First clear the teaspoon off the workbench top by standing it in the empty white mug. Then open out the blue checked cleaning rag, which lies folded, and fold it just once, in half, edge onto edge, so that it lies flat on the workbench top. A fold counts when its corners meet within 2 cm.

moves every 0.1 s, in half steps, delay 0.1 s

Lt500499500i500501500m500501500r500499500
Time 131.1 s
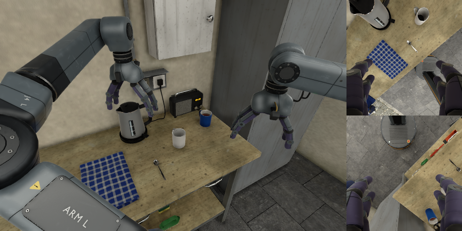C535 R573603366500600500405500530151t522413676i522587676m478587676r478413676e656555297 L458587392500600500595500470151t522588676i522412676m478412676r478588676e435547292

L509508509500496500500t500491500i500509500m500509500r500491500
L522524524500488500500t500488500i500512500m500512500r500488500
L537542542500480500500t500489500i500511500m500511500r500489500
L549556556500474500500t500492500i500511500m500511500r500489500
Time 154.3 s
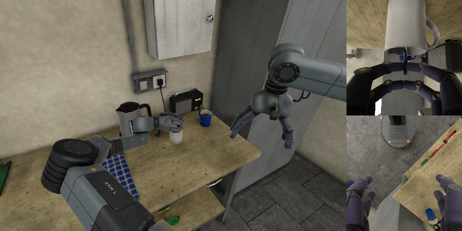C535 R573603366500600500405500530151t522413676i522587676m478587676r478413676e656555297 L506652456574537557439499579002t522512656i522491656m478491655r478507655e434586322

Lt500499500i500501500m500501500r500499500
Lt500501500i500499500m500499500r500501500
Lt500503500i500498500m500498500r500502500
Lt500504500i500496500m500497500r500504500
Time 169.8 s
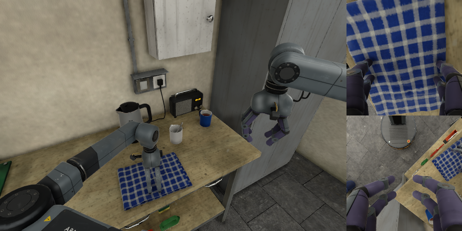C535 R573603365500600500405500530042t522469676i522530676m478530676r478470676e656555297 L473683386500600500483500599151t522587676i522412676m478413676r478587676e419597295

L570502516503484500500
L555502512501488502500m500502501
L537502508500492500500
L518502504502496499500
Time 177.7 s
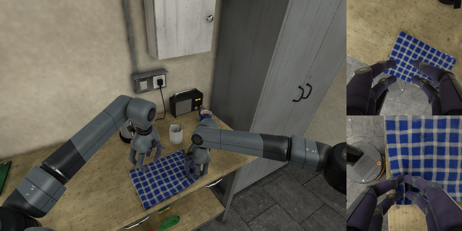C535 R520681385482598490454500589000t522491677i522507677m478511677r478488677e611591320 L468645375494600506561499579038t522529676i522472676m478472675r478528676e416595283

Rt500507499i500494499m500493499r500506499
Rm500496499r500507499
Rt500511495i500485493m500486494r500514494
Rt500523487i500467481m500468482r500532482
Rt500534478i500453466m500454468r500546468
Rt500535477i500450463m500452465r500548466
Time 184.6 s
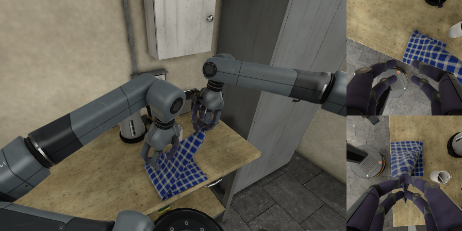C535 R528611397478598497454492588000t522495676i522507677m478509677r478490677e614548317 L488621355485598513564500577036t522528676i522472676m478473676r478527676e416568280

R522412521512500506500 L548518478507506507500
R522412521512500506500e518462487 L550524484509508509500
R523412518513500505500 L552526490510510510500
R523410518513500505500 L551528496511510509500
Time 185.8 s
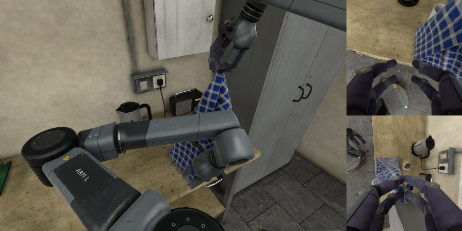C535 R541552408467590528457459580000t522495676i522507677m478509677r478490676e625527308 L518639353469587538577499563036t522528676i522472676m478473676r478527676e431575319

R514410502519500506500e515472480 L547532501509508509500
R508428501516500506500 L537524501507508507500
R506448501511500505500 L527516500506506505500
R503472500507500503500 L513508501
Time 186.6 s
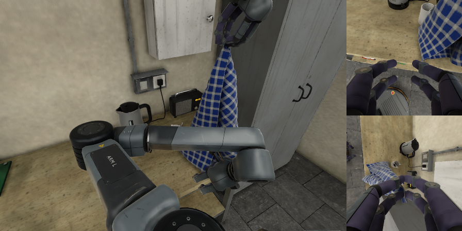C535 R543533410463583541459446573000t522495676i522507677m478509677r478490676e629521304 L529646354466582546581500558036t522528676i522472676m478473676r478528676e446581334

hold
hold
hold
hold
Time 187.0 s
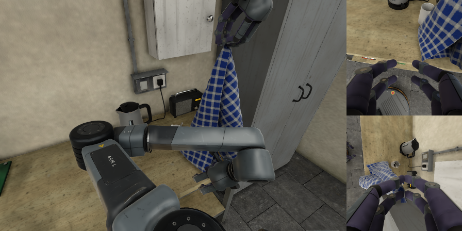C535 R543533410463583541459446573000t522495676i522507677m478509677r478490676e629521304 L529646354466582547581500558036t522528676i522472676m478473676r478528676e446581334

hold
hold
hold
hold
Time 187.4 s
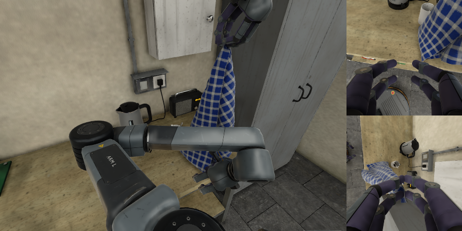C535 R543533410463583541459446573000t522495676i522507677m478509677r478490676e629521304 L529646354466582546581500558036t522528676i522472676m478473676r478528676e446581334

hold
hold
hold
hold
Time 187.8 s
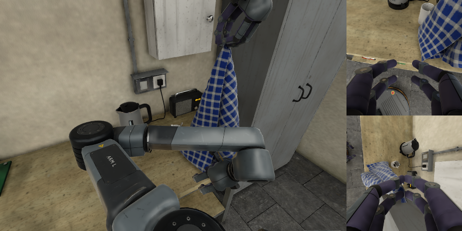C535 R543533410463583541459446573000t522495676i522507677m478509677r478490676e629521304 L529646354466582546581500558036t522528676i522472676m478473676r478528676e446581334

hold
hold
hold
hold
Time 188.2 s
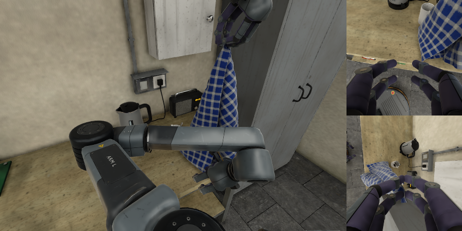C535 R543533410463583541459446573000t522495676i522507677m478509677r478490676e629521304 L529646354466582546581500558036t522528676i522472676m478473676r478528676e446581334

hold
hold
hold
hold
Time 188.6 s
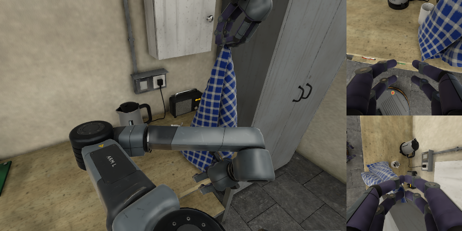C535 R543533410463583541459446573000t522495676i522507677m478509677r478490676e629521304 L529646354466582546581500558036t522528676i522472676m478473676r478528676e446581334

hold
hold
hold
hold
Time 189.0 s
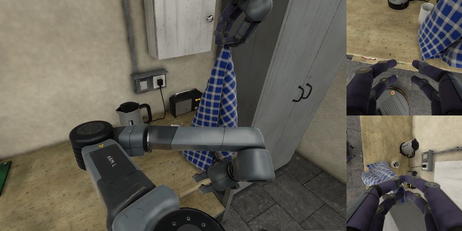C535 R543533410463583541459446573000t522495676i522507677m478509677r478490676e629521304 L529646354466582546581500558036t522528676i522472676m478473676r478528676e446581334

hold
hold
hold
hold
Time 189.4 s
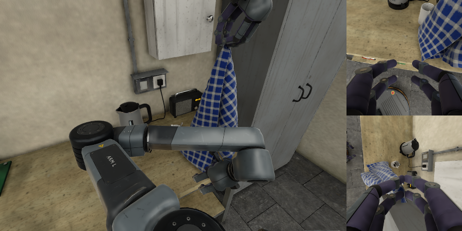C535 R543533410463583541459446573000t522495676i522507677m478509677r478490676e629521304 L529646354466582546581500558036t522528676i522472676m478473676r478528676e446581334

hold
hold
hold
hold
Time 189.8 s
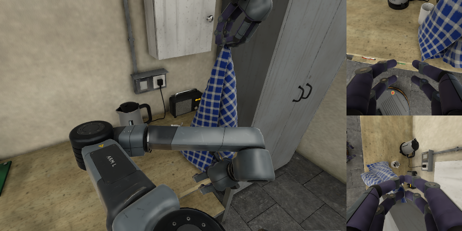C535 R543533410463583541459446573000t522495676i522507677m478509677r478490676e629521304 L529646354466582546581500558036t522528676i522472676m478473676r478528676e446581334

hold
hold
hold
hold
hold
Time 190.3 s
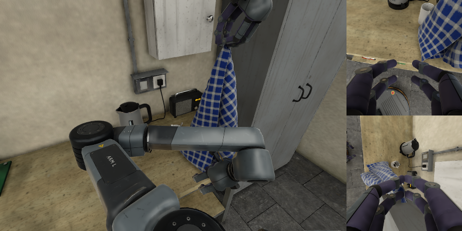C535 R543533410463583541459446573000t522495676i522507677m478509677r478490676e629521304 L529646354466582546581500558036t522528676i522472676m478473676r478528676e446581334

hold
hold
hold
hold
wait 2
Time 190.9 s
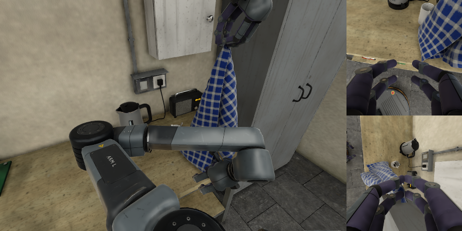C535 R543533410463583541459446573000t522495676i522507677m478509677r478490676e629521304 L529646354466582546581500558036t522528676i522472676m478473676r478528676e446581334

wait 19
L511506509502500503500
R499498498 L526514519504500509500e547498538
L537522528506500515500e573492554
R503498500 L545526536507500517500e588482558
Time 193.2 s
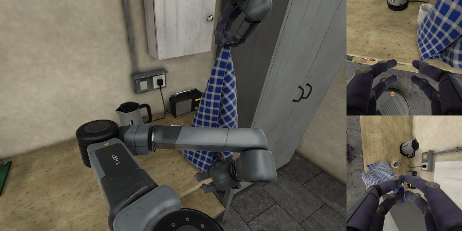C535 R543532409463583541459446573000t522495676i522507677m478509677r478490676e628521304 L532648357463579548581503558036t522528676i522472676m478473676r478527676e455581341

R503496500 L549528539508502519500e595478555
R499494498 L547526538508502519500e602470548
R497492495 L544528538508502521500e608468541
R494488495 L541530540509502523500e608470534
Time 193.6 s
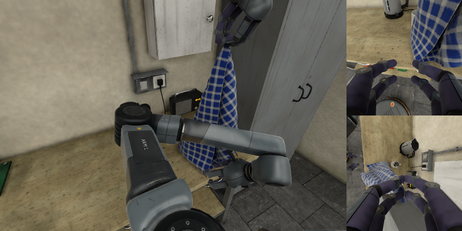C535 R543532410463583541459446573000t522495676i522507677m478509677r478490676e628521303 L542654366451570553580512558036t522528676i522472676m478473676r478528676e478575352

R495488496 L536532543509502520500e602472523
R496490498 L527534545509500516500e591472514
R496490498 L512530541506500513500e566478507
R495492496e493496497 L500524534504502509500e536492502
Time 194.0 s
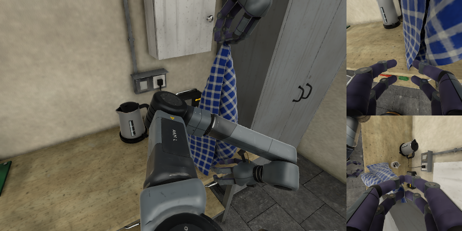C535 R542530409463583541459446573000t522495676i522507677m478509677r478490676e626520303 L548660375442558557578520559036t522528676i522472676m478473676r478528676e495570356

L493520522502502506500e513504501
R496496498e494502499 L490512514e503504500
L496506508501500502500
hold
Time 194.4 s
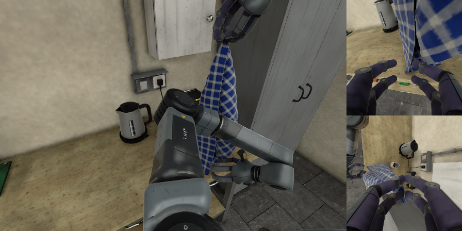C535 R541529409463583541459446573000t522495676i522507677m478509677r478490676e625520303 L547665381439554559577523559036t522528676i522472676m478473676r478528676e501570356

hold
hold
hold
hold
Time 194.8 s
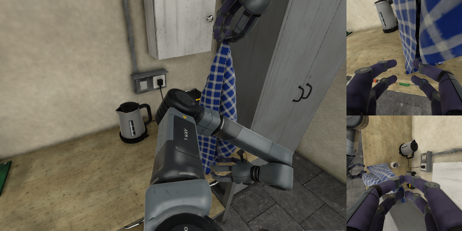C535 R542529409463583541459446573000t522495676i522507677m478509677r478490676e625519303 L547665381439553559577523559036t522528676i522472676m478473676r478528676e501570356

hold
R499500498 L499500498
hold
hold
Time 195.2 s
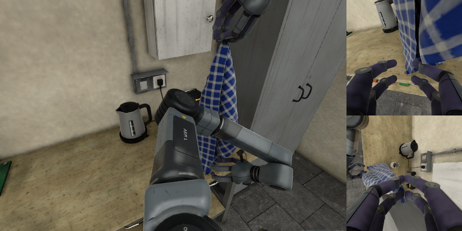C535 R541529409463583541459446573000t522495676i522507677m478509677r478490676e625519303 L547665381439553559577523559036t522528676i522472676m478473676r478528676e501570356

hold
hold
hold
hold
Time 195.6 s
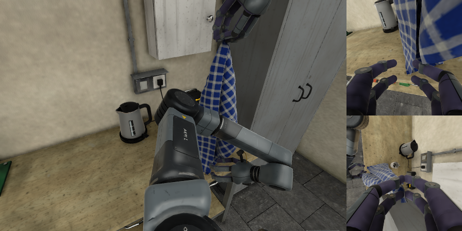C535 R541529409463583541459446573000t522495676i522507677m478509677r478490676e625519303 L547665381439553559577523559036t522528676i522472676m478473676r478528676e501570356

hold
hold
hold
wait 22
L500504510498498501500
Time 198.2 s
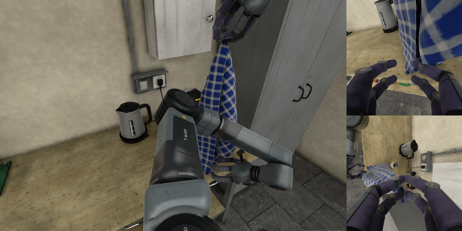C535 R541529408463583541459446573000t522495676i522507677m478509677r478490676e625519303 L547665381439553559577523559036t522528676i522472676m478473676r478528676e501570356

L499510523498494504500
L498516536499492508500
L497518544499490508500
L490520544500492507500
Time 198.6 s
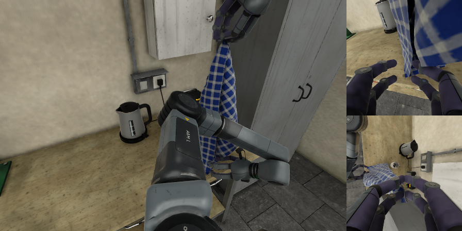C535 R541529408463583541459446573000t522495676i522507677m478509677r478490676e625519303 L546667387434551555573527563036t522528676i522472676m478473676r478528676e503572356

L482524540499494506500
L473524534
R499498498 L470522526
L472518520
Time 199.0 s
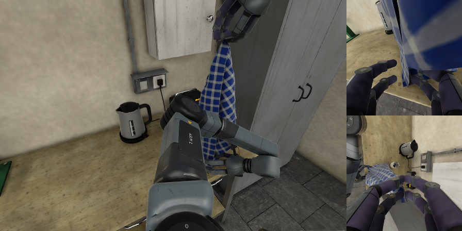C535 R541529409463583541459446573000t522495676i522507677m478509677r478490676e625519303 L541673396430549551569530566036t522528676i522472676m478473676r478528676e504576356

L480512514
L490506507
hold
hold
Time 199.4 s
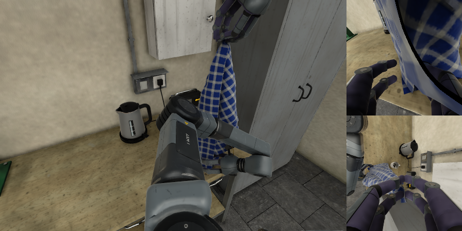C535 R541529409463583541459446573000t522495676i522507677m478509677r478490676e625519303 L538675398430549552570530565036t522528676i522472676m478473676r478528676e502576356

hold
hold
hold
hold
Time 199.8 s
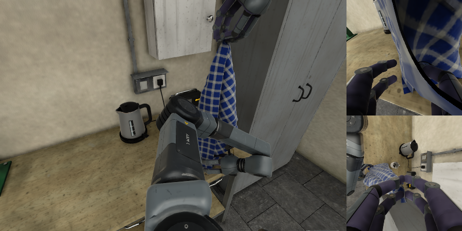C535 R541529409463583541459446573000t522495676i522507677m478509677r478490676e625519303 L538675398430549552570530565036t522528676i522472676m478473676r478528676e502576356

hold
hold
hold
hold
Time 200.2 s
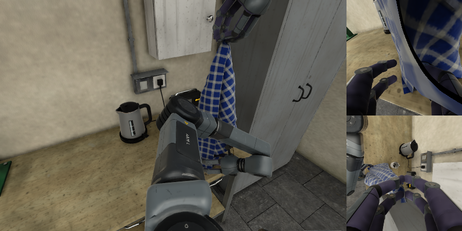C535 R541529409463583541459446573000t522495676i522507677m478509677r478490676e625519303 L538675398430549552570530565036t522528676i522472676m478473676r478528676e502576356

hold
hold
hold
hold
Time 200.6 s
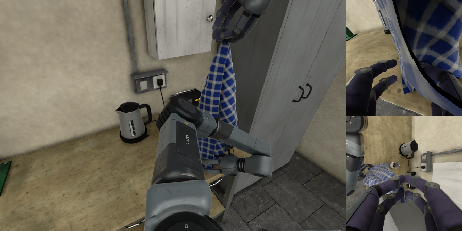C535 R541529409463583541459446573000t522495676i522507677m478509677r478490676e625519303 L538675398430549552570530565036t522528676i522472676m478473676r478528676e502576356

hold
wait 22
Lt500498500i500502500m500503500r500497500
Lt500495500i500504500m500505500r500494500
Lm500505500
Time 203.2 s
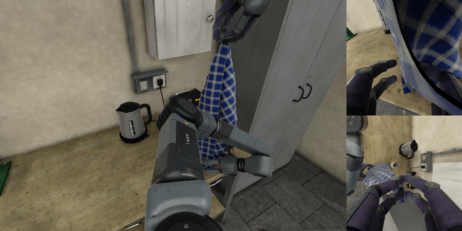C535 R541529409463583541459446573000t522495676i522507677m478509677r478490676e625519303 L538675398430549552570530565035t522527676i522473676m478474676r478526676e502576356

Lt500495500i500504500m500505500r500494500
Lt500495500i500504500m500505500r500494500
Lt500495500i500504500m500505500r500494500
Lt500495500i500504500m500505500r500494500
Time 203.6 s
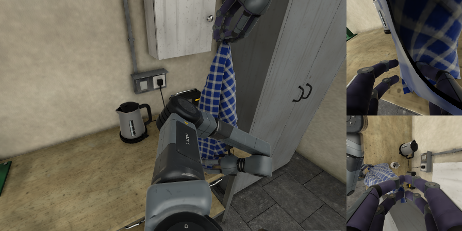C535 R541529409463583541459446573000t522495676i522507677m478509677r478490676e625519303 L538675398430549552570530565023t522520676i522478676m478480676r478519676e502576356

Lt500495500i500504500m500505500r500494500
Lt500495500i500504500m500505500r500494500
Lt500495500i500504500m500505500r500494500
Lt500495500i500504500m500505500r500494500
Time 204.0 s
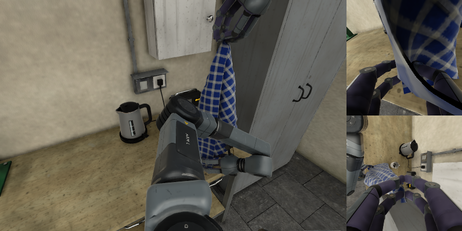C535 R541529409463583541459446573000t522495676i522507677m478509677r478490676e625519303 L538675398430549552570530565014t522515676i522482676m478485676r478513676e502576356

Lt500495500i500504500m500505500r500494499
Lt500495500i500504500m500505500r500494499
Lt500495500i500504500m500506499r500494499
Lt500495500i500504500m500507499r500493499
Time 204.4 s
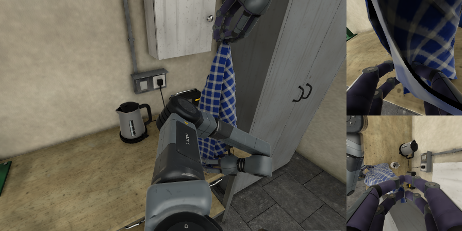C535 R541529409463583541459446573000t522495676i522507677m478509677r478490676e625519303 L538675398430549552570530565003t522509676i522486676m478489677r478509677e502576356

Lt500495500i500505500m500507499
Lt500495500m500503499r500497499
Lt500497499i500504499r500497498
Lt500487493i500518492m500520491r500479490
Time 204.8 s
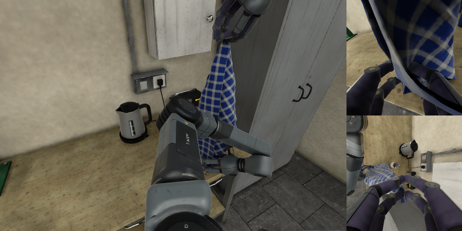C535 R541529409463583541459446573000t522495676i522507677m478509677r478490676e625519303 L538675398430549552570530565001t522506678i522487677m478489678r478509678e502576356

Lt500475485i500535480m500537479r500462478
Lt500464476i500549466m500550464r500449463
hold
hold
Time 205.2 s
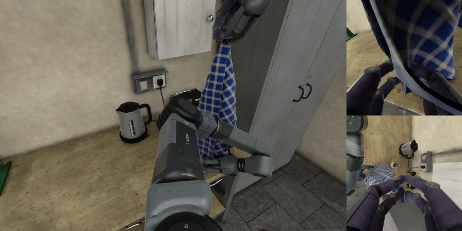C535 R541529409463583541459446573000t522495676i522507677m478509677r478490676e625519303 L538675398430549552570530565000t522506677i522487677m478490677r478508677e502576356

Lt500465477
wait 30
R502500499 L495492493498502501500
R503502498499500498500 L491484487496506498500
R504502495497500500500 L484474482493508497500
R504502495497500500500 L477466475490510497500
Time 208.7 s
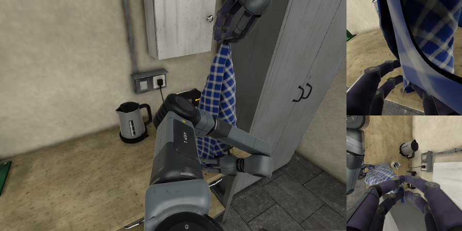C535 R542529408463584540459446574000t522495676i522507677m478509677r478490676e625519303 L537673396432551553572531562000t522506677i522487677m478490677r478508677e499574356

R508506494496500498500 L471456466488514494500
R510508493496500498500 L466448463485518493500
R509506491496500498500 L464444459484518494500m500550465
R510506493496500498500 L464444459484518494500
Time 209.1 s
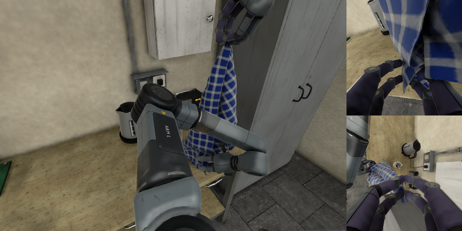C535 R544531407464585538458449575000t522495676i522507677m478509677r478490676e626520303 L530661387443560555581533548000t522506677i522487677m478490677r478508677e480561352

R510506493496500498500 L464444459487518495500
R510508493496500498500 L465448461487516495500
R508506494 L474456470488514496500i500548467
R506504498497500500500 L482470478490510497500
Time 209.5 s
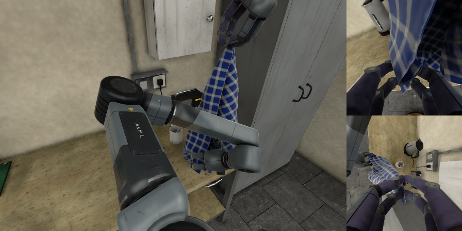C535 R545532406465587536458451577000t522495676i522507677m478509677r478490676e627520303 L523651380452568556588533535000t522506677i522487677m478491677r478508678e464555345

L492486489
L497496500
L501500502
hold
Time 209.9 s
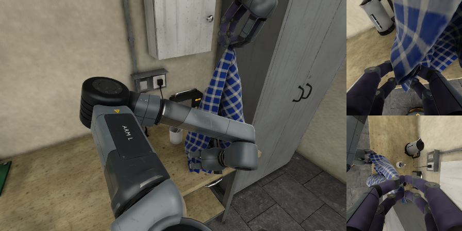C535 R546533406465587535458452577000t522495676i522507677m478509677r478490676e628520303 L522648377455570555589533531000t522506677i522487676m478491677r478506677e457554341

hold
hold
R500498497
hold
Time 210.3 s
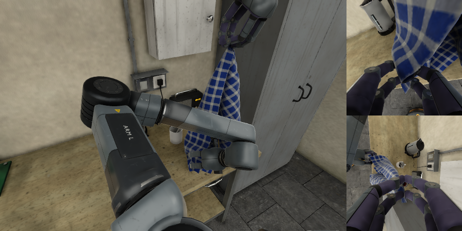C535 R546533406465587535458452577000t522495676i522507677m478509677r478490676e628520303 L522648377454570555589534531000t522506677i522487676m478491677r478506677e457554341

hold
R502500499
hold
hold
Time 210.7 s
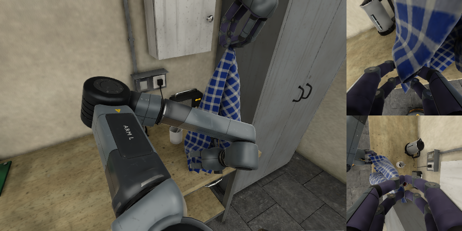C535 R546533405465587535458452577000t522495676i522507677m478509677r478490676e628520303 L522649378454570555589534531000t522506677i522487676m478491677r478506677e457554341

hold
hold
hold
hold
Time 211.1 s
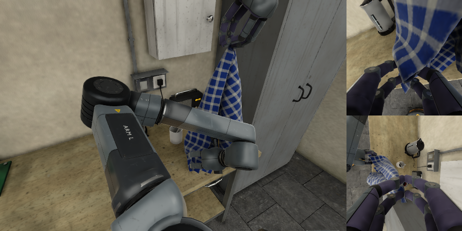C535 R546533405465587535458452577000t522495676i522507677m478509677r478490676e628520303 L522649377454570555589534531000t522506677i522487676m478491677r478506677e457554341

hold
hold
hold
hold
